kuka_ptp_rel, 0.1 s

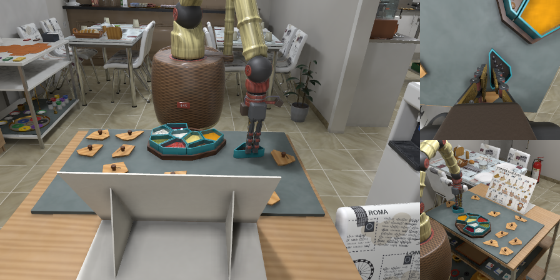R joints -29 33 34 81 1 32 105, 556 294 61, 0 0 -100, -97 -23 0, 15. Torso joints 301. Base. Camera 1496 195 599, -87 -4 -48, -7 100 3

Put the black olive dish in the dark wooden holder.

PTP_REL {A1 -0.01, A2 0.23, A3 0.09, A4 -0.10, A5 0.00, A6 -0.23, A7 0.01}
GRIP(0.0)
